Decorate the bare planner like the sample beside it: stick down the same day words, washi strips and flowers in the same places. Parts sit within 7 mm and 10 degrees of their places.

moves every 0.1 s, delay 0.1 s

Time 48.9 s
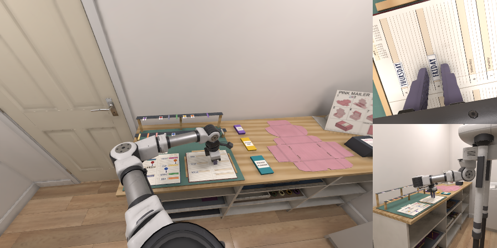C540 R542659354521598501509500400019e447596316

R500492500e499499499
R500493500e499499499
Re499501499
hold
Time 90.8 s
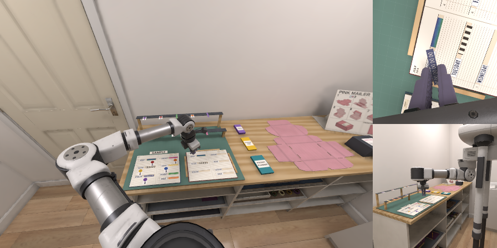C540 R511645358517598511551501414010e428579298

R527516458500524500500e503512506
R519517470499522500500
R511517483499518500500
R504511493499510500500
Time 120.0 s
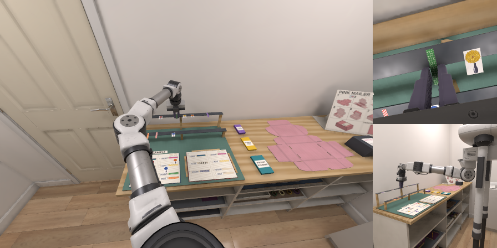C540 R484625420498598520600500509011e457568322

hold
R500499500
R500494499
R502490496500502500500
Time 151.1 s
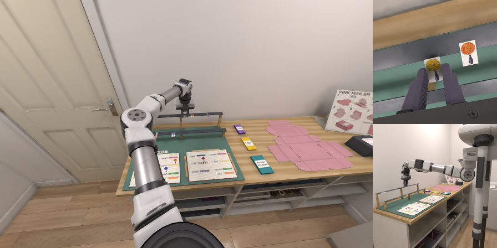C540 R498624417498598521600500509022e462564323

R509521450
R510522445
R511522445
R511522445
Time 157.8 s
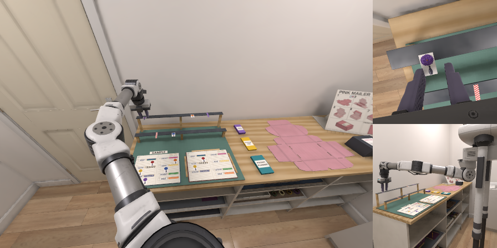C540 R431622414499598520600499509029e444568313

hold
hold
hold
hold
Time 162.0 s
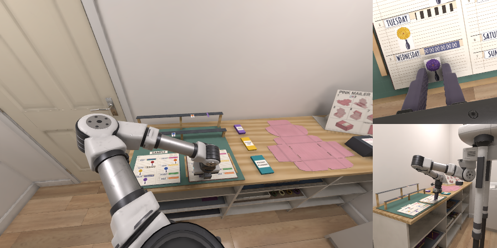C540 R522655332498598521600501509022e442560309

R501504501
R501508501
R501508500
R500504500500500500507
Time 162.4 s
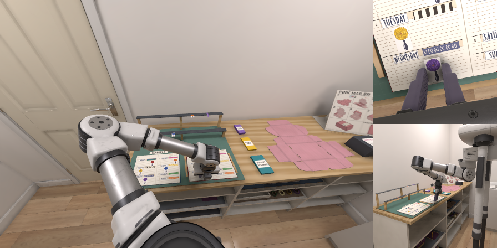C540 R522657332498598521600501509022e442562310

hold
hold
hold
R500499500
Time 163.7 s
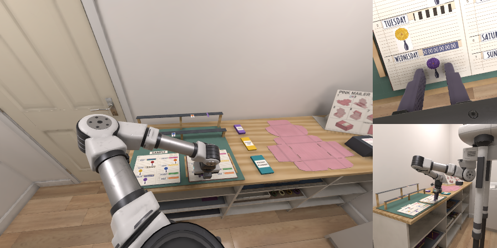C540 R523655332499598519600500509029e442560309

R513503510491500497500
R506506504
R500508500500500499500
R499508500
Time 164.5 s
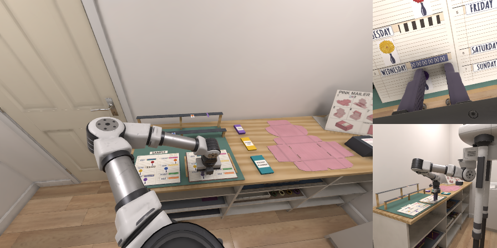C539 R527658336502599510600497509029e444565312

R499490502
R497485515501500500500
R494484530
R492482546502500501500
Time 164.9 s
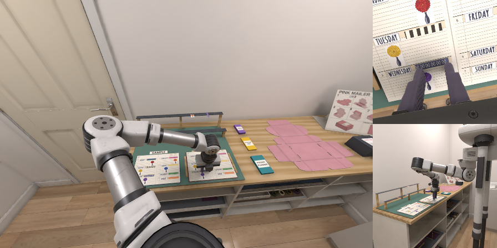C540 R526653342502599511600497509029e443562311

R491479556
R490477560502500500500
R489476561502500500500
R489476561503500501500
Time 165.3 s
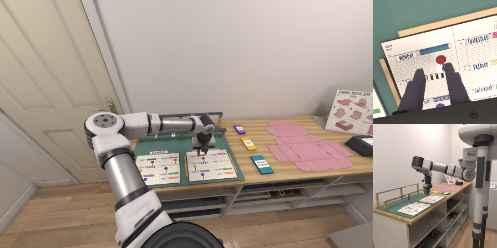C540 R521643366501599513600498509029e446561313

R490476561503500501500
R490475560503500501500
R489474559
R490472559502500501500
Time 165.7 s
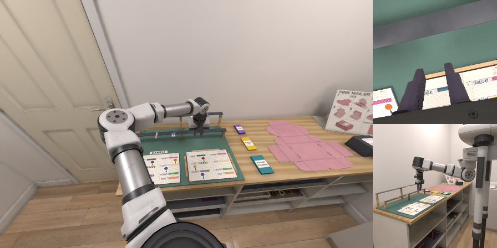C540 R517634388500599516600499509029e451561316

R490471558503500501500
R490475556
R491482552503499501500
R493492542
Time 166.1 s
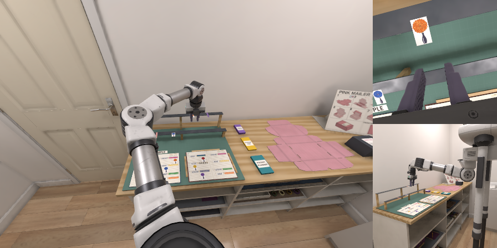C540 R513623412499598518600499509029e463562323

R495499531502500501500
R497501517
hold
hold
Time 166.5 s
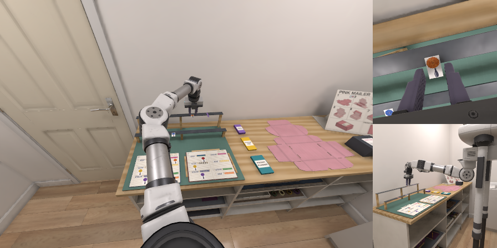C540 R511621422498598520600500509029e474565328

hold
hold
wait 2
R501501499
hold
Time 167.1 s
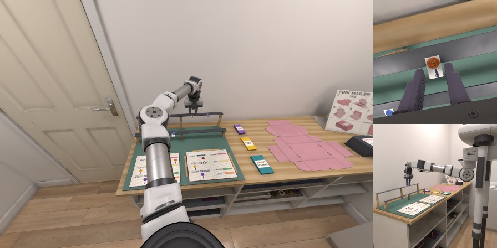C540 R511621422498598520600500510029e474565328

hold
hold
R499505500
R499510500500500500497
R499510500
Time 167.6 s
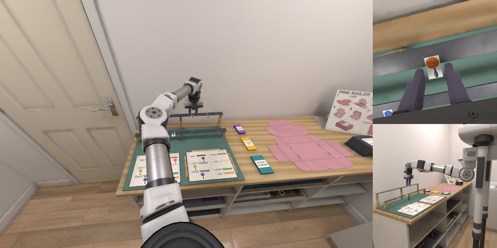C540 R511623422498598520600500510029e474565328

R499505500
R499502500500500500497
hold
R500500500500500500497
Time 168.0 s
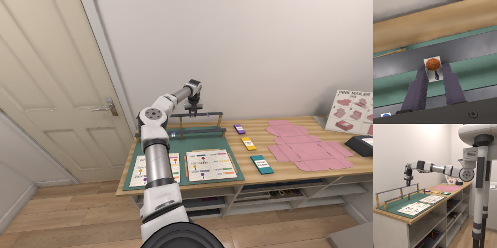C540 R511625422498598520600500510023e473566328

hold
hold
R500499500500500500496
R500494500500500500509
R502490497
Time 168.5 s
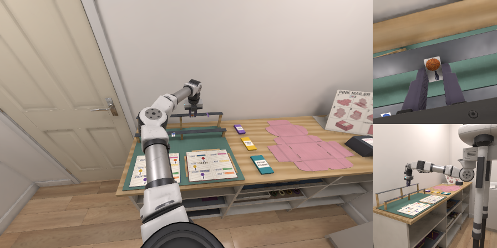C540 R511625422498598520600500510021e473566328

R509495488
R517506477
R525515467
R531519460500500500500
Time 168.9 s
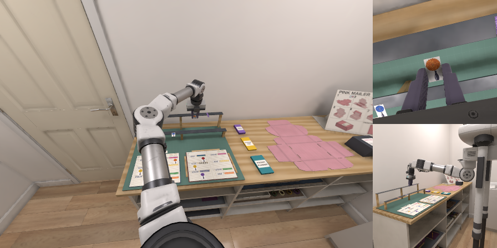C540 R516625416498598521600500510022e470564327

R534520456
R535520456
R535521456
R534521456
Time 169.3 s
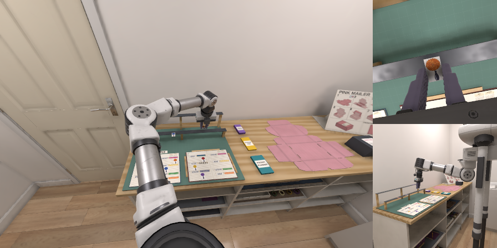C540 R532634395498598521600500510022e465562324

R534521457
R535521457
R534522457499500501500
R533522457
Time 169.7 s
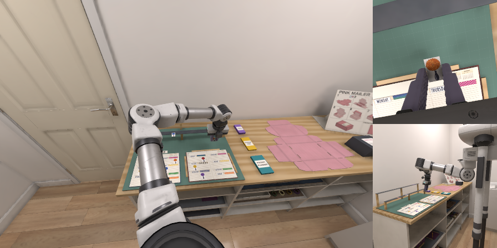C540 R545642380498598521600500509022e467562325

R532521460
R528520464
R520519475
R511518486
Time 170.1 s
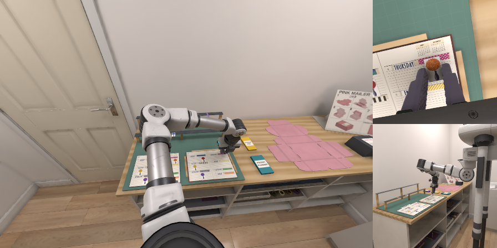C540 R558652363498598521600501509022e476565329

R504511495
R501504499
hold
R500500500
R500501500
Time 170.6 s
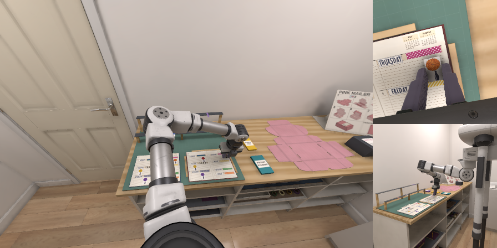C540 R559655362498598520600500509022e477566329

R500504500
R500507500
R500506500
R500504500500500500510
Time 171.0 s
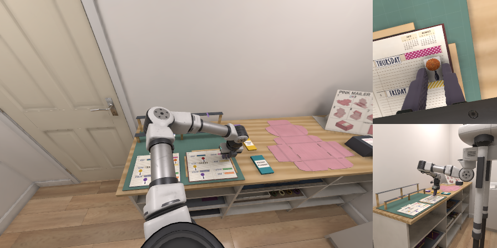C540 R559657361498598520600500509022e478567330

R500501500500500500507
hold
hold
hold
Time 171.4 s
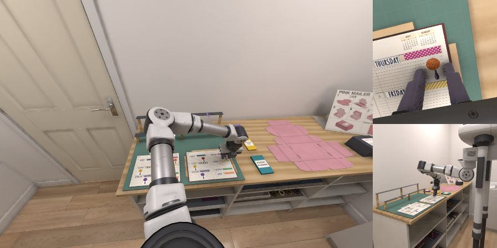C540 R559657361498598520600500509029e478568330

R500496501
R500492501
R500493500
hold
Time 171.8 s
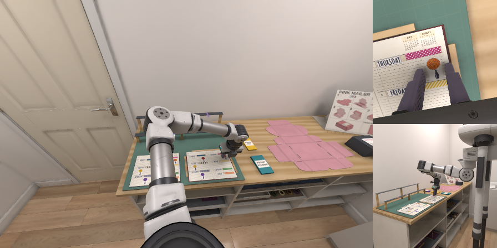C540 R559655362498598520600500509029e477567329

hold
hold
R490501506494500501500
R482502510489500502500
R485504508491500502500
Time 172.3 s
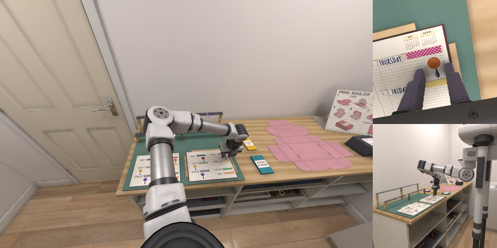C540 R558655362497598517600501509029e477567329

R495506502
R499508500
R500508500
R500506500
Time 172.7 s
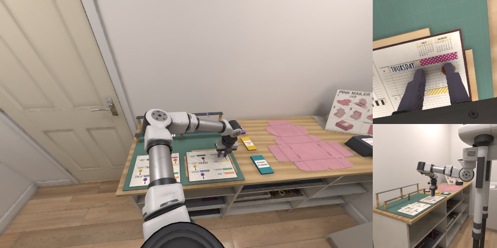C540 R554657364495599509600504509029e475569329

hold
hold
R499498500
R497491501
R486486506501500500500
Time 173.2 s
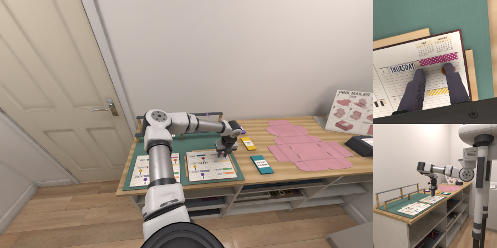C540 R554657364496599509600503509029e475570329

R471485511502500500500
R455485517502500500500
R446483520502500499500
R442481522502500499500
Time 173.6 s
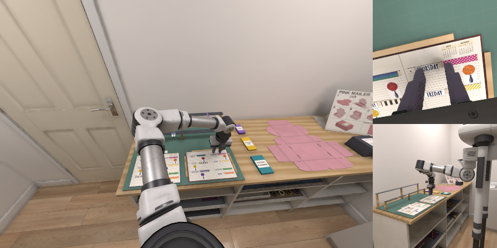C540 R543651368496599512600503509029e467565326

R441480522503500500500
R441480523503500500500
R441482522502500500500
R441483523502500499500
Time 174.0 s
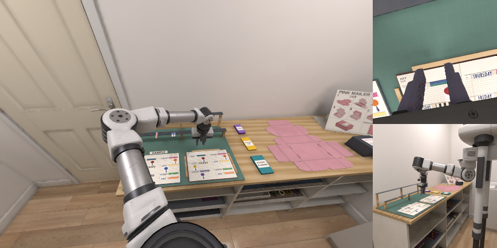C540 R515642379497599515600502509029e447560313

R441485523503500499500
R443491522
R448496519502499500500
R459499515502499500500
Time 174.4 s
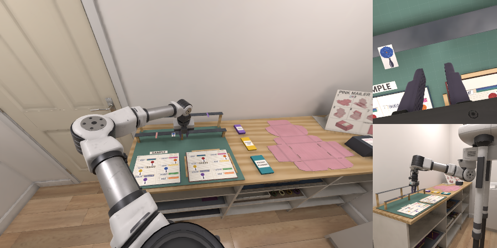C540 R493637387498598518600501509029e439560307

R471500511502500500500
R486500506
R495500502501500500500
hold
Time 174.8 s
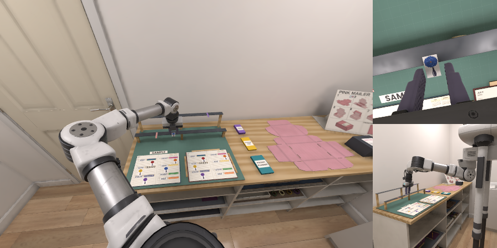C540 R480637392498598520600500510029e435562303

hold
R499506501
R498511501500500500497
R498511500
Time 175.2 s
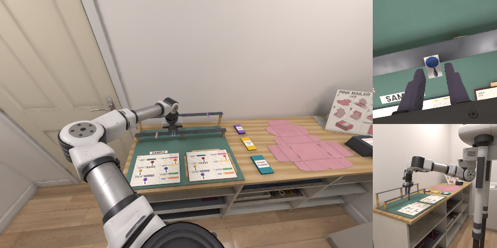C540 R480638392498598521600500510029e435562303

R499506500
hold
R500500500500500500497
R500500500
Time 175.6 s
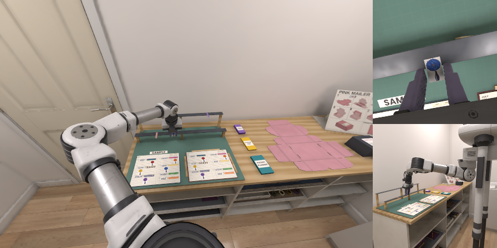C540 R479641392498598521600500510026e435564304

R500500500500500500497
hold
R500499500
R500494499
R503489497
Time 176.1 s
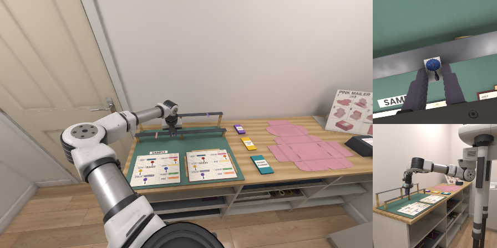C540 R479640392498598521600500510022e435564304

R514491489
R528497481
R543503472
R553508466
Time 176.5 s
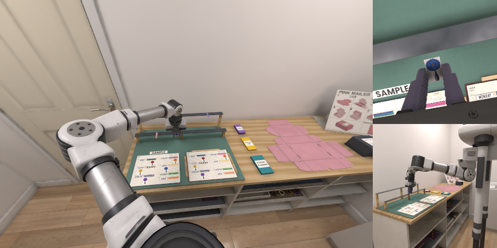C540 R490638385498598521600500510022e436560303

R557512463
R556513463
R556513463
R556514463499500501500
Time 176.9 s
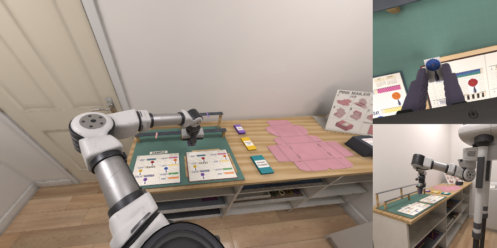C540 R511642371498598521600500510022e441558307

R556514463
R555514464
R552513466
R547513469
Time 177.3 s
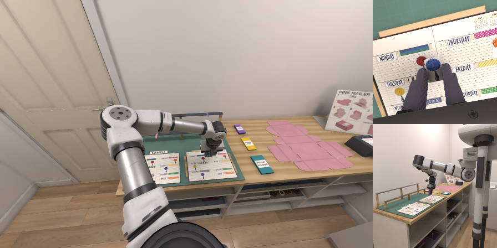C540 R534648356497598521600501510022e453558317

R534515478
R520516487
R508511495
hold
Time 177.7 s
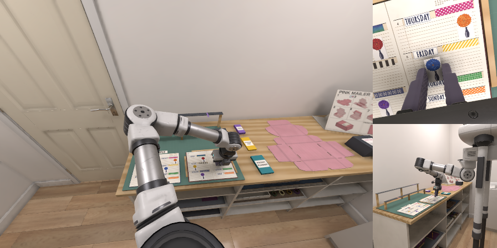C540 R547654348497598521600501510022e465562324

R500500500
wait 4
R499500500
hold
hold
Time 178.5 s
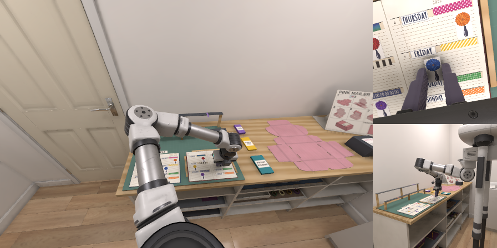C540 R547655348498598520600500510022e465563324

hold
R500504501
R500508501
R501507501
R500504500500500500507
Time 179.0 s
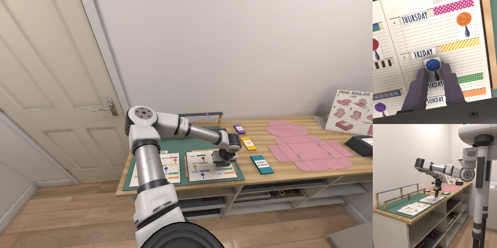C540 R547657348498598520600500509022e465564325

R500501500
hold
hold
hold
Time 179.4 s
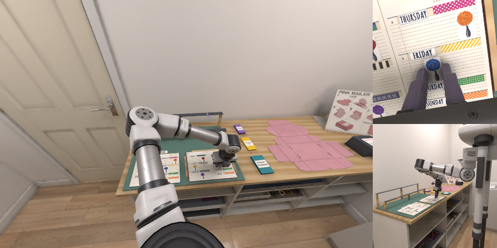C540 R547657348498598520600500509025e465564325

hold
R500499500
R500496500
R500492500
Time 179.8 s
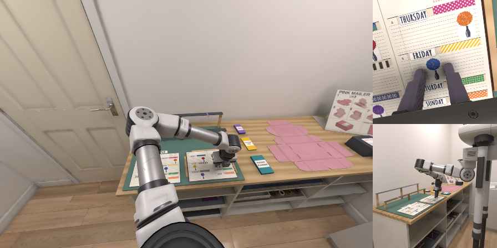C540 R547657348498598520600500509029e465564325

hold
hold
R500500500
hold
R498500501499500500500
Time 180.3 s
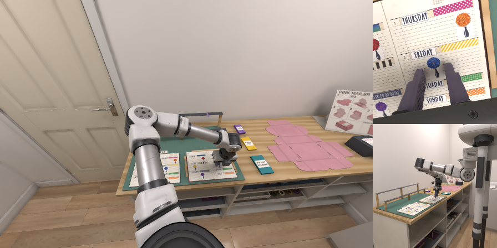C540 R547655348498598520600500509029e465563324

R490501505494500501500
R482502509489500502500
R486504508491500502500e495502500
R495506503
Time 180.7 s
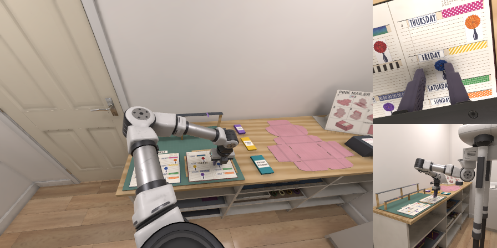C540 R542656350496599511599503510029e463564324

R500508500
R500510499
hold
hold
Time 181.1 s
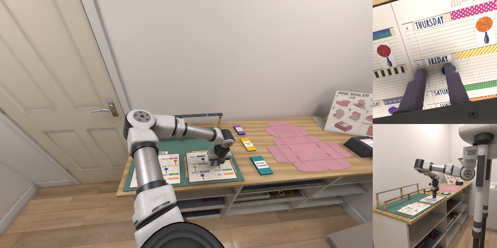C539 R542660351496599510600504509028e463567325

hold
R500498500
R500489501500500500540
R500475502504498499540
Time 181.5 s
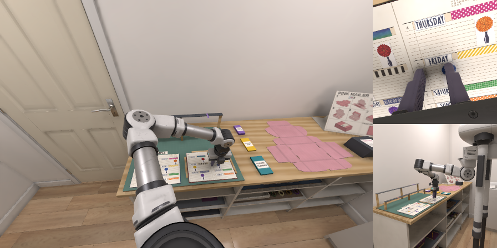C540 R542658351496599509600503509029e462566324

R498463502507496498540
R495452503508495498540
R491443504508495498540e479480482
R488439505508495498540e476491482
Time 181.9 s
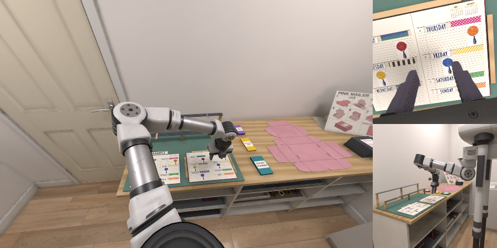C540 R540639352498598520599499516063e457556318

R486439506509495498540e475495482
R486442507509495498536e481491483
R487447506508495499500e484497487
R490458505507495499500e489499491
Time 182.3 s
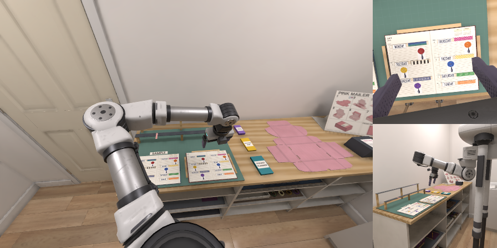C540 R535617354499595530597494522109e449553312

R493471504506496499500
R496485502504498500500
R499495501
hold
